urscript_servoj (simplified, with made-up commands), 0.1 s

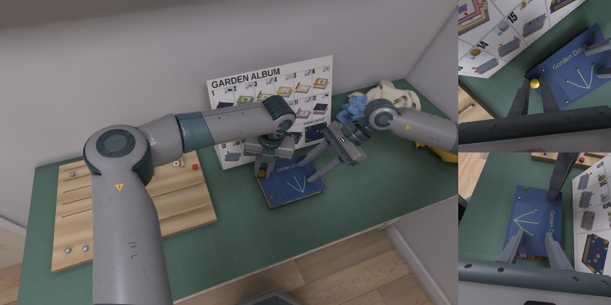R joints 62 63 -67 115 -78 67 -45, 518 -227 853, 0 58 -81, 100 0 0, 50. L joints 93 5 -98 91 93 -82 -122, 558 -88 857, 0 0 -100, -47 -88 0, 23. Torso joints 631. Base. Camera 223 143 1522, 54 -19 -82, -32 -95 1
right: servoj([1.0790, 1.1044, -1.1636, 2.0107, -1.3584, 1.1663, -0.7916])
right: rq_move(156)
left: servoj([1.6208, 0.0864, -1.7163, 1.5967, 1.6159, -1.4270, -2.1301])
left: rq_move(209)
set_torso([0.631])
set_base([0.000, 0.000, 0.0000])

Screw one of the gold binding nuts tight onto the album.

right: servoj([1.0888, 1.1036, -1.1618, 2.0137, -1.3570, 1.1770, -0.7803])
left: servoj([1.6277, 0.0916, -1.7027, 1.6001, 1.6268, -1.4315, -2.7610])
left: rq_move(255)
set_torso([0.623])
set_base([0.000, 0.000, -0.0001])
